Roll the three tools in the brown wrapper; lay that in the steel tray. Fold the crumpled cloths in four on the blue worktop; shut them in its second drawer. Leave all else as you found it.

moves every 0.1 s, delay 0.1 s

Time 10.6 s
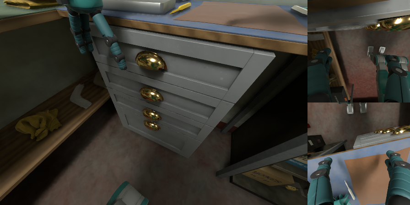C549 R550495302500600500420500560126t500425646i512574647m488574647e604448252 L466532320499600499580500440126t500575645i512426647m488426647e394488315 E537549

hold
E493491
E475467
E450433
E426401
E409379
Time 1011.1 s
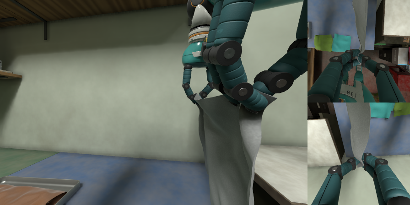C500 R536497332503598520401500515000t500496645i512501645m488504649e589456272 L528499279505593537599500485000t500504645i512495648m488499644e458447291 E509500

hold
R500500499
hold
hold
hold
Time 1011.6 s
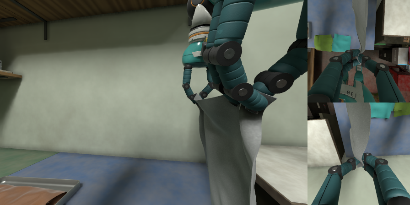C500 R536497332503598520401500515000t500496645i512501645m488504649e589457272 L528499279505593537599500485000t500504645i512495648m488499644e458447291 E509500

hold
hold
hold
E488509
E463526
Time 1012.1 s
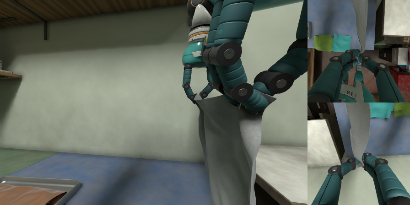C500 R536497332503598520401500515000t500496645i512501645m488504649e589457272 L528499279505593537599500485000t500504645i512495648m488499644e458447291 E509500

E436545
E424554
E435547
hold
hold
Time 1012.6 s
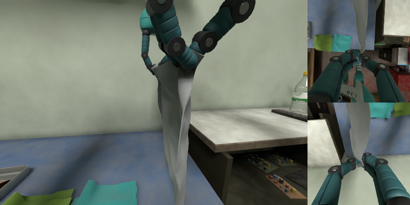C511 R502491335497598520401500488000t500496645i512501645m488504649e570451292 L509493282495593537599500513000t500504645i512495648m488499644e438441274 E491513

hold
hold
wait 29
E501505
E506526
E512556
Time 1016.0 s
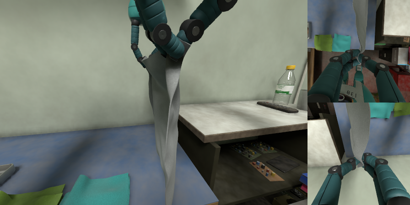C514 R494491333496598520402500480000t500496645i512501645m488504649e565451295 L505493281492593537598500520000t500504645i512495648m488498644e435441268 E489515

E518582
E520590
E517575
hold
hold
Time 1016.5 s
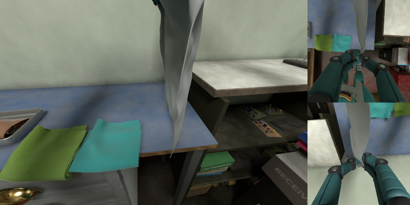C533 R502483334497598520401500488000t500496645i512501645m488504649e569442291 L508485281495593537599500512000t500504645i512495648m488498644e438433274 E493536

hold
hold
hold
hold
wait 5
R504501501 L505501501
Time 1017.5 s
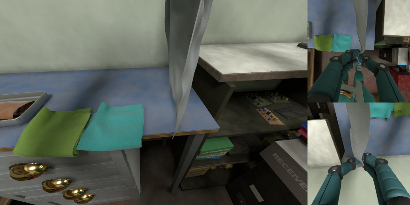C540 R504480335498598520401500489000t500496645i512501645m488504649e571440291 L510482282496593537599500511000t500504645i512495648m488498644e439430276 E494540

R509502501 L509501501
R512503501 L512502501
R512502501 L512502501
R511502501 L511502501
R511502502 L511502501
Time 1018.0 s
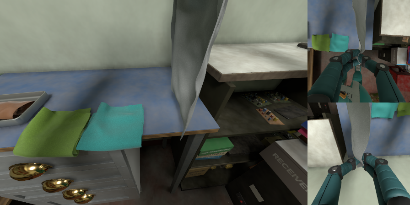C540 R509481336498598521401500489000t500496645i512501645m488504649e575441291 L515483283496593537599500511000t500504645i512495648m488498644e444430276 E494540

R511502502 L511502501
R511502502 L512502501
R511502501 L512501501
R511502501 L511502500
R511502501 L511502500
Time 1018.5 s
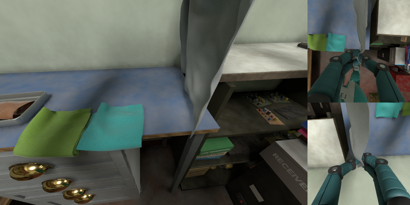C540 R515483337498598521401500489000t500496645i512501645m488504649e580442290 L521484283496593537599500511000t500504645i512495648m488498644e450431276 E494540

R511502501 L511502501
R512502502e509498497 L511501501
R512502502 L511501501
R511502501 L511502501
R511503501 L511502501
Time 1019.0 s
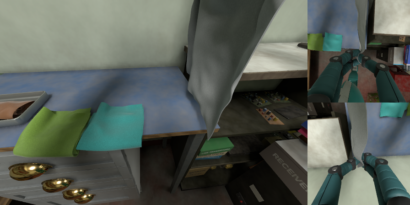C540 R522484338498598521401500489000t500496645i512501645m488504649e586442288 L528485284496593537599500511000t500504645i512495648m488498644e457431275 E494540

R511502502 L511502501
R510502502 L511502501
R507501501
L502500500
hold
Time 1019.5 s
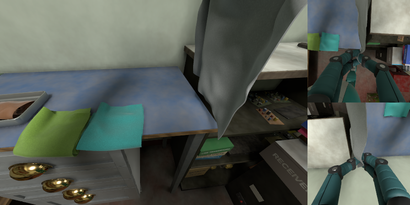C540 R526484338498598521401500489000t500496645i512501645m488504649e589443287 L532486284496593537599500511000t500504645i512495648m488498644e461432275 E494540

hold
hold
hold
hold
hold
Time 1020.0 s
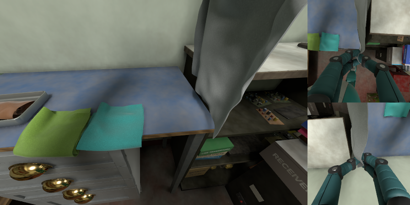C540 R526484338498598521401500489000t500496645i512501645m488504649e589443287 L532486284496593537599500511000t500504645i512495648m488498644e461432275 E494540

hold
hold
hold
hold
hold
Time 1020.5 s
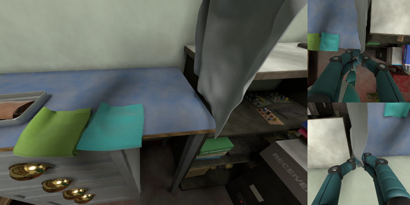C540 R526484338498598521401500489000t500496645i512501645m488504649e589443287 L532486284496593537599500511000t500504645i512495648m488498644e461432275 E494540

hold
hold
hold
hold
hold
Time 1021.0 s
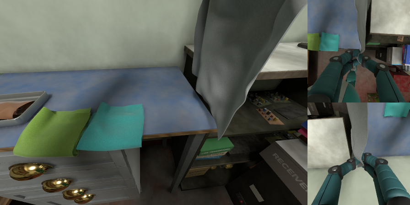C540 R526484338498598521401500489000t500496645i512501645m488504649e589443287 L532486284496593537599500511000t500504645i512495648m488498644e461432275 E494540

hold
hold
hold
hold
hold
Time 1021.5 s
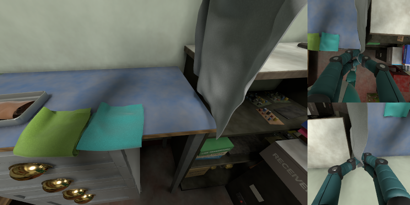C540 R526484338498598521401500489000t500496645i512501645m488504649e589443287 L532486284496593537599500511000t500504645i512495648m488498644e461432275 E494540

hold
hold
hold
hold
hold
hold
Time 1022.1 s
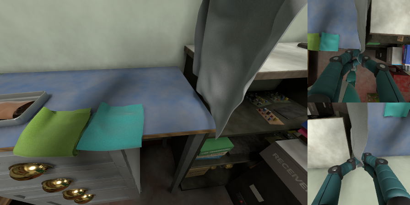C540 R526484338498598521401500489000t500496645i512501645m488504649e589443287 L532486284496593537599500511000t500504645i512495648m488498644e461432275 E494540

hold
hold
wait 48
R503504500499500500500 L503503500498500500500
R505508501498500500500 L506506501496500500500
R507510501497500500500 L507508501495500500500
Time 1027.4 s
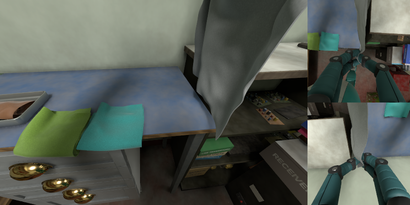C540 R527486338498598519401500489000t500496645i512501645m488504649e590444287 L533487284496594534599500511000t500504645i512495648m488498644e462433275 E494540

R507510501497500500500 L507508501496500499500
R507510501498500499500 L507507502496500499500
R507510501498500499500 L506507501495500500500
R507509501497501500500 L506508501495500500500
R506509501 L506507501496500499500
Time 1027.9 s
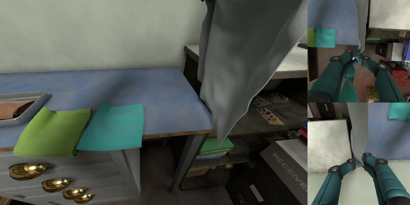C540 R531491339499599515401500490000t500496645i512501645m488504649e592447287 L537491285497596526599501511000t500504645i512495648m488498644e464437276 E494540

R504506500499500500500 L504504501
hold
hold
hold
hold
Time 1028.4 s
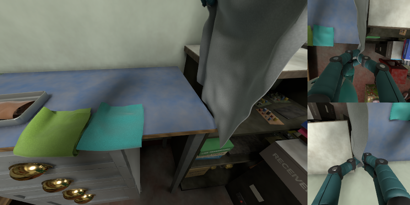C540 R532493339499599514401500489000t500496645i512501645m488504649e592447287 L538492285497597524599500511000t500504645i512495648m488498644e465438276 E494540

hold
hold
hold
hold
hold
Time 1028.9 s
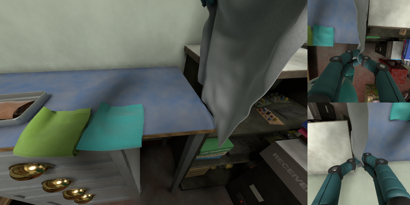C540 R532493339499599514401500489000t500496645i512501645m488504649e592447287 L538492285497597524599500511000t500504645i512495648m488498644e465438276 E494540

hold
hold
hold
hold
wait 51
R478507498500500498500 L479507498499500499500
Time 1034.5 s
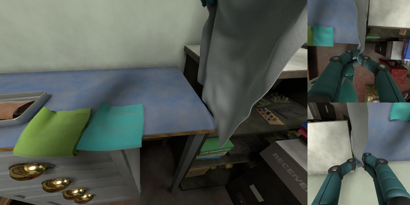C540 R532493339499599514401500489000t500496645i512501645m488504649e592447287 L538492285497597524599500511000t500504645i512495648m488498644e465438276 E494540

R457514496500500497500 L458515496499500497500
R447522495500500496500e458505514 L446522496499500496500
R448525495500500497500 L448525496498500497500
R453530495500500497500 L453530495498500497500
R457535495500500497500 L456535495499500497500
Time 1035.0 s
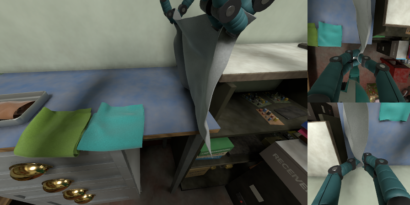C540 R510503336504599514401505489000t500496645i512501645m488504649e576450293 L516503282503597523599495511000t500504645i512495648m488498644e443444280 E494540

R458537496501500497500 L457537496499500497500
R458537496501500497500 L457537497499500497500
R459537496501500497500 L459537497498500497500
R462535496501500497500 L462536496498500498500
R465532496501500497500e457515493 L465532496499500498500
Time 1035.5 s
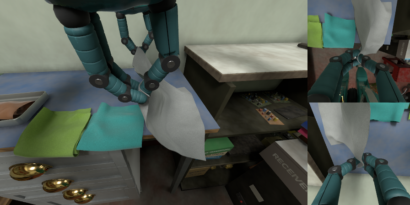C540 R487523334510598514401512490000t500496645i512501645m488504649e551461294 L493522280509597521599488511000t500504645i512495648m488499644e416457277 E494540

R468528496501500497500e458513490 L467528497499500497500
R472521497501500497500 L472522497499500497500
R478515498 L478516498499500497500
R485510499500500499500 L485510499
R491507499 L491506500
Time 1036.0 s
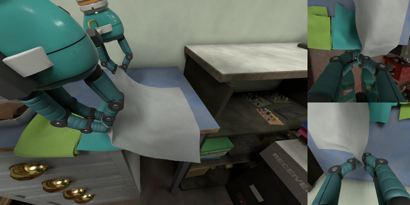C540 R473535332515598515402517490000t500496645i512501645m488504649e530468289 L478535278514597519598483511000t500504645i512495648m488499644e397466268 E494540

L496503500
hold
R500500500
hold
hold
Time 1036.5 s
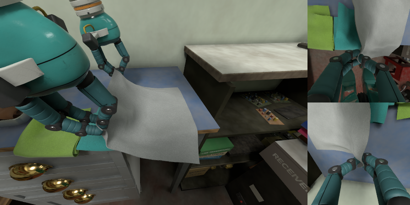C540 R471537332516598515402517490000t500496645i512501645m488504649e526469287 L477536278514597519598483511000t500504645i512495648m488499644e394467266 E494540

hold
hold
R500499500
hold
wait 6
R503498500 L503498500
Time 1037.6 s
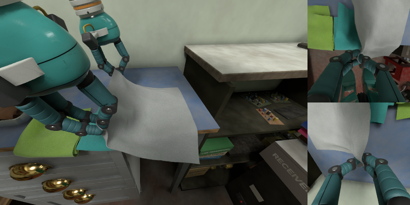C540 R471536332515598515402517490000t500496645i512501645m488504649e526469287 L477536278514597519598483511000t500504645i512495648m488498644e394467266 E494540

R508497500500500501500 L508496500501500501500
R514494501500500503500 L514494501501500503500
R518493502500500504500 L519493502501500504500
R520492502500500504500 L521493502501500505500
R520494502500500504500 L520494502501500505500e530492516
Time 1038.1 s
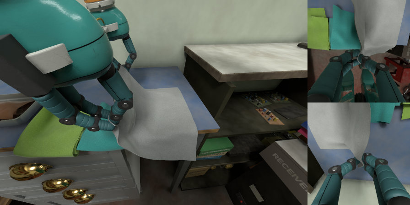C540 R478533333511598516401512490000t500496645i512501645m488504649e539467292 L484533279509597520599489511000t500504645i512495648m488498644e405466273 E494540

R521495502500500505500 L520495502501500504500
R521495502500500505500 L521495502500500504500
R521496502499500505500e531496504 L521497502500500505500
R521497502499500505500 L521498502500500505500
R521499502499500505500 L520499502500500505500
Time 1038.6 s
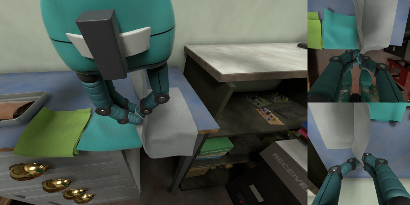C540 R489531334501599516401503490000t500496645i512501645m488504649e556466295 L495531280500598521599497511000t500504645i512495648m488498644e421463279 E494540

R521501502499500505500 L520500502499500505500
R520503502499500505500 L521502502499500505500
R520504502499500505500 L521504502500500505500
R520505502499500505500 L520505502500500505500
R520507502499500505500 L519507502500500505500
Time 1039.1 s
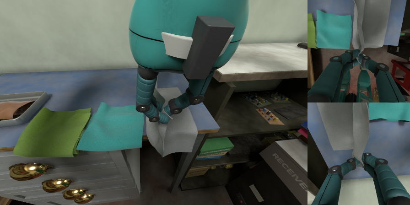C540 R499532335493599515401495489000t500496645i512501645m488504649e569467295 L505532281492598520599506511000t500504645i512495648m488498644e435463282 E494540

R519509502499500505500 L518509502500500505500
R518510501499500505500 L518510502500500504500
R517512501499500505500 L517511502500500504500
R516513502499500504500 L516512501500500504500
R515514502500500503500 L516514501499500503500
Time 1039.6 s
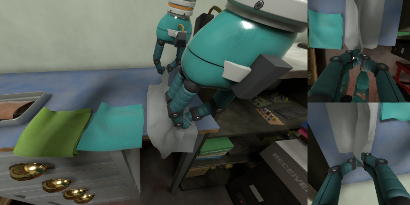C540 R508537336484598513402485490000t500496645i512501645m488504649e581471292 L514537282483597519598515511000t500504645i512495648m488498644e450465282 E494540

R514514501500500503500e515505495 L514515502499500503500
R511512500500500503500 L510512501500500502500
R507508501 L507508500501500501500
R504503501
R501501500 L501501501500500500500
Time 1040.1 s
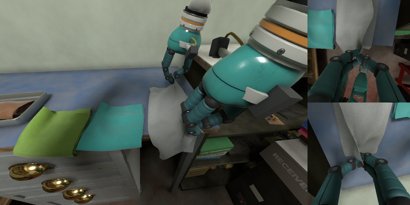C540 R514543337480597514402481489000t500496645i512501645m488504649e588474290 L520543283479596519598519511000t500504645i512495648m488498644e459469281 E494540

L500500501
hold
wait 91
R500501500 L500501500
R501503500 L501503500500500501500
R503506500 L502506500
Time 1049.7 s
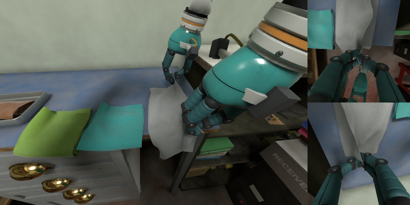C540 R514544337480597514402481489000t500496645i512501645m488504649e588475290 L520544283479596519598519511000t500504645i512495648m488498644e460470280 E494540

R505509501500500499500 L504510500
R506512501 L506514501
R505514501500500499500 L506515502500500501500
R506514501500500498500 L506515501
R505511500 L504512500
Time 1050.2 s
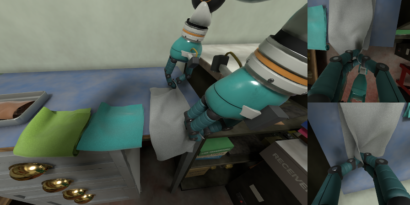C540 R517550337482597514402484489000t500496645i512501645m488504649e589478289 L523551284478596519597521511000t500504645i512495648m488498644e464474279 E494540

R504507500 L503508500
R502503501 L502503501500500500500
hold
R500501500 L500500500
hold
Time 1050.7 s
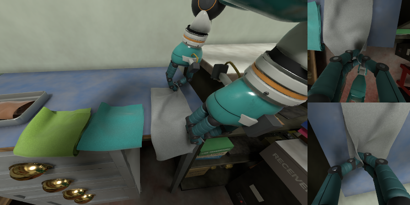C540 R518552337483598514402484489000t500496645i512501645m488504649e589479289 L524553284478596518597521511000t500504645i512495648m488498644e465475279 E494540

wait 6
Rt500519489i500487494m500480489 Lt500480488i500518490m500511494
Rt500510493i500496497m500490493 Lt500490493i500509494m500503498
Rt500493499i500510501m500506497 Lt500507499i500494498m500490501
Rt500483501i500519502m500516498 Lt500518500i500485499m500482502
Rt500481502i500520503m500516499 Lt500519502i500484500m500480503
Rt500486501i500513501 Lt500514501
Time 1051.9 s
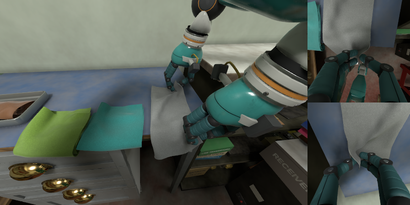C540 R518552337483598514402484489010t500487644i512513646m488513646e589479289 L524553284478596519597521511011t500514645i512487646m488487646e465475279 E494540

Rt500489501i500505500m500505500 Lt500505500i500495500m500495500
Lm500499500
Rt500494501 Lt500499500
hold
R501501500500500499500
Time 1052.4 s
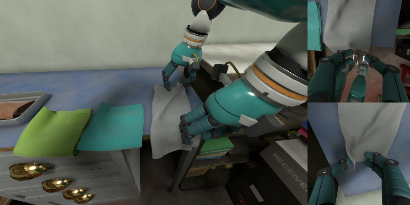C540 R518552337483598514402484489028t500476645i512521647m488521646e589479289 L524553284478596519597521511027t500522645i512479646m488479646e465475279 E494540

Rt500497501 L501500500
R502501500500500498500 L502500500
R504500501500500497500t500498501 L504499501
R505500501 L505499501
R504499501500500498500t500499501 L505498501
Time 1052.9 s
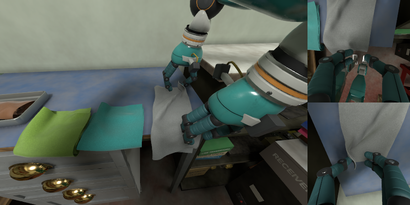C540 R519552337486598514401488489029t500475645i512521647m488521646e588478289 L525552284478596518597521511026t500522645i512479646m488479646e466475278 E494540

R504498500500500498500t500500501 L505497500
R504496501501500498500t500501501 L504496500
R504494500501500497500t500503500 L503494500
R502489500500500496500t500503499 L503490500
R501484500500500496500 L502485500
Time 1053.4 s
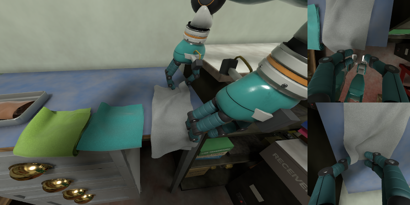C540 R522549338491599515401493489027t500477646i512521647m488521646e588476290 L527549284478596519597521511026t500522645i512479646m488479646e468473278 E494540

R500479500500500496500 L500479500
R499476500500500495500 L499475500
R496472500501500496500e493481504 L497473500
R495474500500500497500e494482503 L497475500
R498485500 L497485500
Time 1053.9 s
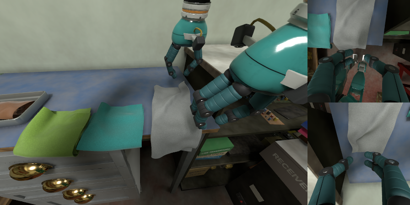C540 R521537338498599516401499489026t500478645i512521647m488521646e586469291 L527538284478596519597521511026t500522645i512479646m488479646e467467279 E494540

R499496500 L499495499
R500500500
hold
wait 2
R499501501 L499501500 B500499500
R496501501 L497501501 B499497500
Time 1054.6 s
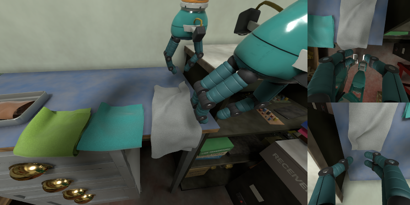C540 R521534338499599515401500489026t500478645i512521647m488521646e585467291 L526535284478596519597521511026t500522645i512479646m488479646e466465279 E494540

R494500501 L495500501 B499494500
R493499501 L493500501 B498492500
R492500501 L491500502 B498491500
R490501501 L489500502 B497490500
R488500502 L488500502 B497488500
